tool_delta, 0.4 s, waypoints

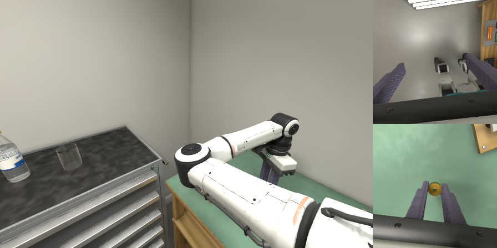R 291 457 417, 1 100 -1, -16 1 99, 27. L -343 242 64, 0 100 0, 77 0 64, 128. Base. Head -40 25. Camera 561, 0 42 91, 100 0 0

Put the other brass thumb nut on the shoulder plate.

R596620493499501446473 L500500500500500500500 B500500500
